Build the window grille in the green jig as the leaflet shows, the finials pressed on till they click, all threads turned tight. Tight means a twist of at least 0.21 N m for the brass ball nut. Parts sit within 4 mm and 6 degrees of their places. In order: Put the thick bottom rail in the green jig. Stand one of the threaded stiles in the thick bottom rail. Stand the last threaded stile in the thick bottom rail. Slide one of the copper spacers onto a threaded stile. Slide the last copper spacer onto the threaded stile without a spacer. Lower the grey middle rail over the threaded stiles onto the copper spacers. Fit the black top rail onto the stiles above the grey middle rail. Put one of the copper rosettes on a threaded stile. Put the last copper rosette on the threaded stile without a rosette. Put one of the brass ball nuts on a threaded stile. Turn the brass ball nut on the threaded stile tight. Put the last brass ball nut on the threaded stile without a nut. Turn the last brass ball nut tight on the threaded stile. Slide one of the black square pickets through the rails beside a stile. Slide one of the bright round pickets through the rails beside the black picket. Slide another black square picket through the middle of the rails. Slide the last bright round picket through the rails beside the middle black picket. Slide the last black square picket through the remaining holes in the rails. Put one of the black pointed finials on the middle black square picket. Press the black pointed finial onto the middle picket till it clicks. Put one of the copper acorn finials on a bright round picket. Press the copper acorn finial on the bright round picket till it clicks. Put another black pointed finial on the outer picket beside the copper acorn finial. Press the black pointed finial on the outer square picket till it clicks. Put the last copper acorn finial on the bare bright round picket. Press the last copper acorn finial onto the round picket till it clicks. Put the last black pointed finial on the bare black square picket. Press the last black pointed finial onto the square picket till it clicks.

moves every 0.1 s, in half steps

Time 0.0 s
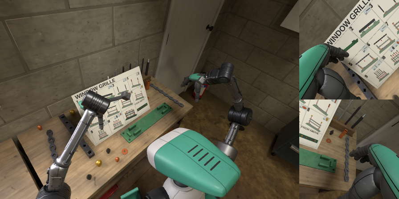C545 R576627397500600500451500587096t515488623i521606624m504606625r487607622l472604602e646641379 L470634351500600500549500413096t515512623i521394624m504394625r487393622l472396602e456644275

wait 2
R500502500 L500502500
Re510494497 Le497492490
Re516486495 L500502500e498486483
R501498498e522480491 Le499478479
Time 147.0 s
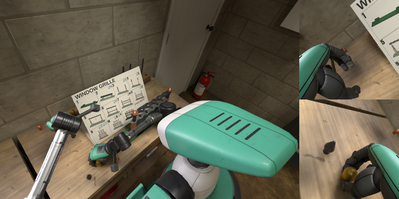C545 R474697326500600496400499497015t515531624i523562625m506561625r490540566l479539560e556663391 L445648338500600501572501430039t515480624i524426626m507426625r490460566l479461559e460622238

Rt500504500i500496500m500495500
Rt500499500i500496500m500501500
Rt500506498i500499499m500498498r500500499
Rt501513496i499496498m500495497r500500497l500500498
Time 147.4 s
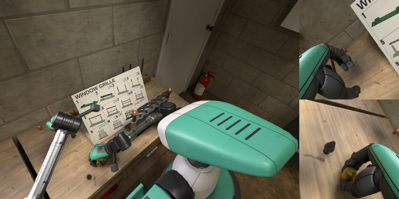C545 R474697326500600496400499497013t515531625i524559625m506559625r490540566l479539560e556663391 L445648338500600501572501430039t515480624i524426626m507426625r490460566l479461559e460622238

Rt501514496l501500497
Rr500500497
Rt501510497i499495498m500494498r500500497l501501497
Rr500500497
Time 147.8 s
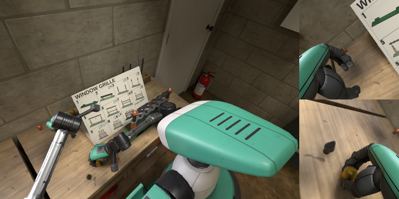C545 R474697326500600496400499497010t515534624i524560625m506559625r490540562l479539556e556663391 L445648338500600501572501430039t515480624i524426626m507426625r490460566l479461559e460622238

Rr500500497l500500498
Rr500500497l500500498
hold
Rt501511497i499495499m499495498l501499502
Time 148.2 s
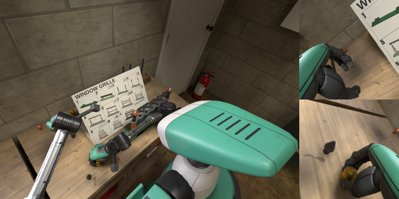C545 R474697326500600496400499497010t515534624i524560625m507558625r490540559l479540554e556663391 L445648338500600501572501430039t515480624i524426626m507426625r490460566l479461559e460622238

Rl501499502
Rr500501499
Rl501499501
hold
Rl501499501
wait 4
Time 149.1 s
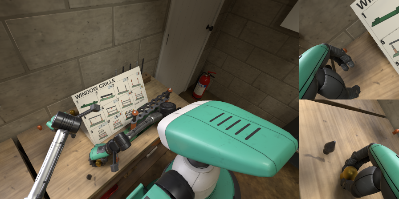C545 R474697326500600496400499497010t516534624i524560625m506558625r491541558l480538556e556663391 L445648338500600501572501430039t515480624i524426626m507426625r490460566l479461559e460622238

R502478501
R502454504
R505430518499500502500
R512420537501500503500
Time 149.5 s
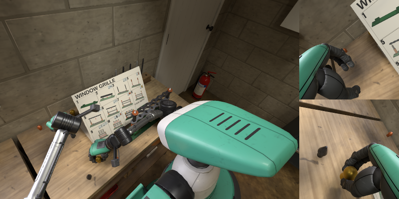C545 R475687328499600496400499497010t516534624i524560625m506558625r491541558l480538556e555661392 L445648338500600501572501430039t515480624i524426626m507426625r490460566l479461559e460622238

R519414558501500503500
R523416573499498504500e537464546
R525422584
R528428588501500503500
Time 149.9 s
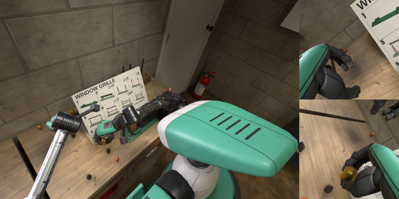C545 R479670344496600496400496496010t516534624i524560625m506558625r491541558l480538556e562654401 L445648338500600501572501430039t515480624i524426626m507426625r490460566l479461559e460622238

R531432590501500503500
R535436591499500504500
R539440593
R540442594501500503500
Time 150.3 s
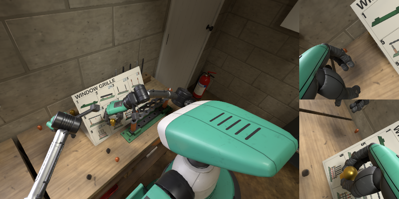C545 R486657364493600496400493497010t516534624i524560625m506558625r491541558l480538556e575650410 L445648338500600501572501430039t515480624i524426626m507426625r490460566l479461559e460622238

R543444594501500503500
R549448593e567480526
R554452592e569480522
R557454591502500501500e570484518
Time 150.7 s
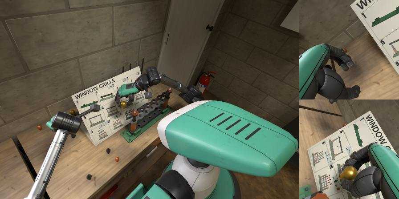C545 R497646383491600496400491497010t516534624i524560625m506558625r491541558l480538556e589646415 L445648338500600501572501430039t515480624i524426626m507426625r490460566l479461559e460622238

R561460589
R568464586500500500500
R574468583
R581472581
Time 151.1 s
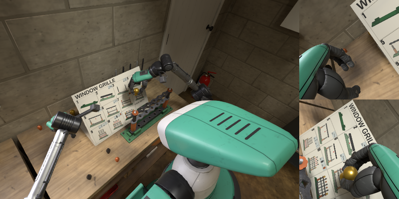C545 R511639401490599497401490496010t516534624i524560625m506558625r491541558l480538556e604645417 L445648338500600501572501430039t515480624i524426626m507426625r490460566l479461559e460622238

R587480575499500497500
R590486570
R595492563501500496500
R598498558e594482478
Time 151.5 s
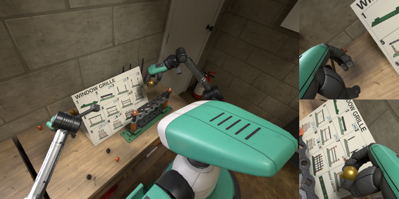C545 R530637416492600497400492497010t516534624i524560625m506558625r491541558l480538556e621643415 L445648338500600501572501430039t515480624i524426626m507426625r490460566l479461559e460622238

R603506552501500496500
R604512546501500496500
R599518535
R589522526501500496500
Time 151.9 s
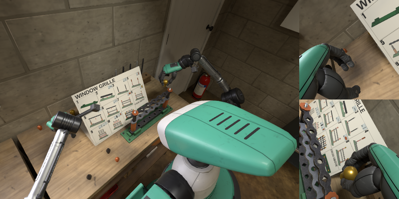C545 R551640425494600497400494497010t516534624i524560625m506558625r491541558l480538556e644637406 L445648338500600501572501430039t515480624i524426626m507426625r490460566l479461559e460622238

R567522516
R545520508
R521512504
hold
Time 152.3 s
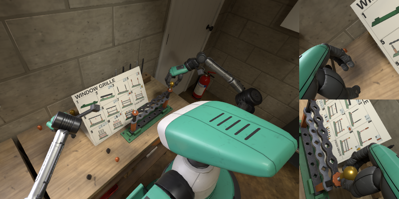C545 R559644427495600497400495497010t516534624i524560625m506558625r491541558l480538556e655626396 L445648338500600501572501430039t515480624i524426626m507426625r490460566l479461559e460622238

hold
hold
R501500498
R501504498505500503500
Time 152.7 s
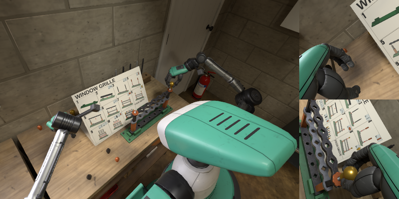C545 R559644427495600497400495497010t516534624i524560625m506558625r491541558l480538556e655626396 L445648338500600501572501430039t515480624i524426626m507426625r490460566l479461559e460622238

R504508498507500507500
R504508498
R503508499
R498510499
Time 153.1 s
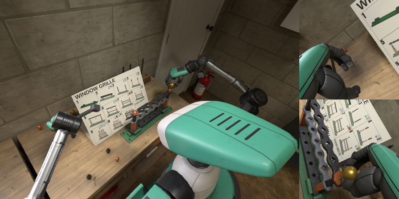C545 R559646427492600500400492497010t516534624i524560625m506558625r491541558l480538556e658622392 L445648338500600501572501430039t515480624i524426626m507426625r490460566l479461559e460622238

R500510500
R500508500
R500508500
R500510500
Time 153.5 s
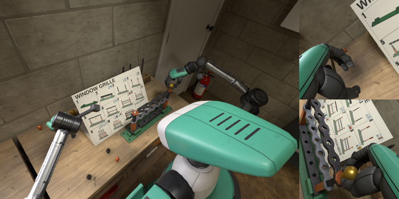C545 R559648427492600501400492497010t516534624i524560625m506558625r491541558l480538556e659622392 L445648338500600501572501430039t515480624i524426626m507426625r490460566l479461559e460622238

R500498500
hold
hold
hold
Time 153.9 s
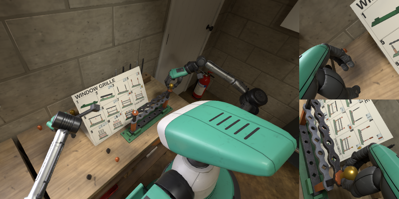C545 R559648427492600500400492497010t516534624i524560625m506558625r491541558l480538556e658622392 L445648338500600501572501430039t515480624i524426626m507426625r490460566l479461559e460622238

hold
hold
R500500500497500493500
R500500500494506487500
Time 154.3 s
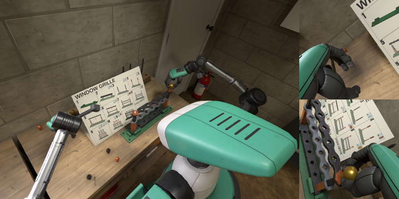C545 R559648427495600499400495497010t516535624i524560625m506558625r491541558l480538556e658623393 L445648338500600501572501430039t515480624i524426626m507426625r490460566l479461559e460622238

R498500499493544488500
R499500497497584493500
R503500495499604497500
R502500497501604498500
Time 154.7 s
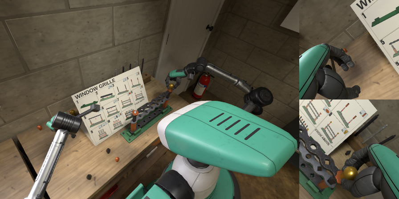C545 R560648426499600497415500552010t515534624i524560625m506559625r491541558l480538556e660617389 L445648338500600501572501430039t515480624i524426626m507426625r490460566l479461559e460622238

R498500499500580500500l500499502
R497500501500554500500
R500500500500540500500
R501500498500536500500l501499501
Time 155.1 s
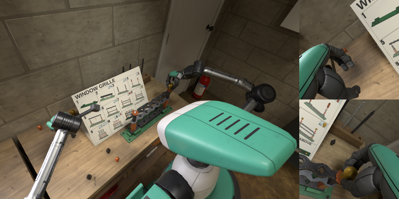C545 R559648426498600498442500581010t515534624i524560625m506558625r491541558l479537558e658611388 L445648338500600501572501430039t515480624i524426626m507426625r490460566l479461559e460622238

R499500497498536499500l501499501
R498500499498542499500l501499501
R500500500498566499500l501499501e457432500
R500500500498592499500
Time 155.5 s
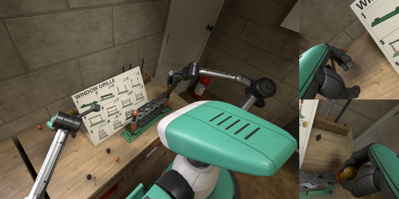C545 R559648426498600498478502598010t515534624i524560625m506558625r491541558l480535559e653603389 L445648338500600501572501430039t515480624i524426626m507426625r490460566l479461559e460622238

R498500499499604497500
R496500499499608497500e389404498
R497500501498608499500e391444519
R499500502498608499500e400470527
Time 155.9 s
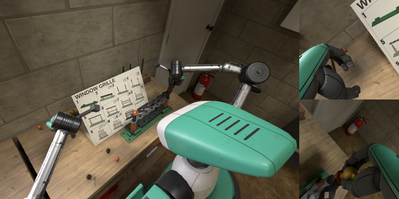C545 R559648426499600498553503585010t515534624i524560625m506558625r491541558l480535559e631584389 L445648338500600501572501430039t515480624i524426626m507426625r490460566l479461559e460622238

R500500500498608499500e409488528
R500500500498608499500e417498527
R499502502498608499500
R501500503498602499500
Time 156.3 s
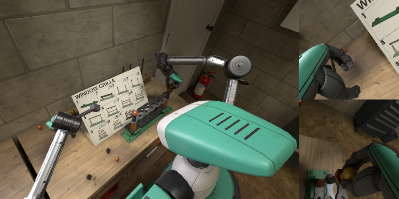C545 R559648426499600498597502523010t515534624i524560625m506558625r491541558l480535559e614582394 L445648338500600501572501430039t515480624i524426626m507426625r490460566l479461559e460622238

R502500501498566499500
hold
hold
hold
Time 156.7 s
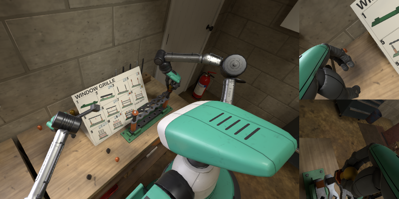C545 R559648426499600497600501503010t515534624i524560625m506558625r491541558l480535559e609582395 L445648338500600501572501430039t515480624i524426626m507426625r490460566l479461559e460622238

Re506508509
Re512518518
Re513526523
R500502500502480501500t501506498i499497499m500497499l501500501
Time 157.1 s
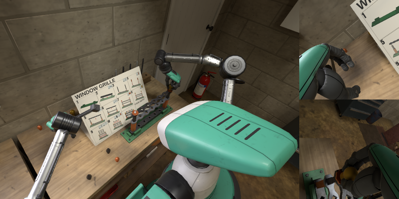C545 R559649427499600497600501505010t515534624i524560625m506558625r491541558l480535559e611585398 L445648338500600501572501430039t515480624i524426626m507426625r490460566l479461559e460622238

R500502500501440503500t500501500i500499500m500499500l500500501
R500500500501408503500t500499500i500501500m500501500l500500499
R503500499501394503500t499499500i500502500m500502500l500500499
R502500501502392501500t499498500i500502500m500503500
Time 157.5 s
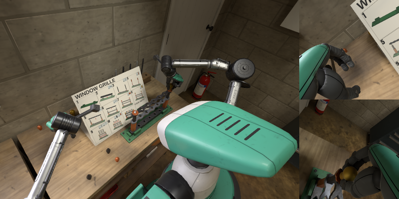C545 R559649426498600497576503564014t515532624i524562625m506559625r491541558l480535559e621587397 L445648338500600501572501430039t515480624i524426626m507426625r490460566l479461559e460622238

R502498501502392501500t499498500i500502500m500504500
R500496500502394501500t500492500i500507500m500509500r500500502l500501500
R501496498501394503500i500506500r500498503l500502500
R503496499501394503500t500495500r500499506l500503499
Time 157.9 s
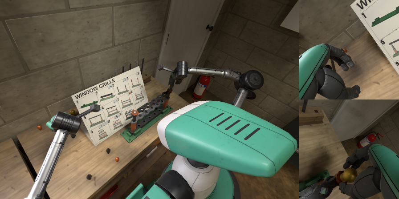C545 R559648426498600497509503600028t515525625i524568625m506568625r491540560l479536559e641601398 L445648338500600501572501430039t515480624i524426626m507426625r490460566l479461559e460622238

R503496499501392503500
R501498498502392501500l500501500
R498498499502392501500r500500502l500501501e506674516
R500498500502392501500
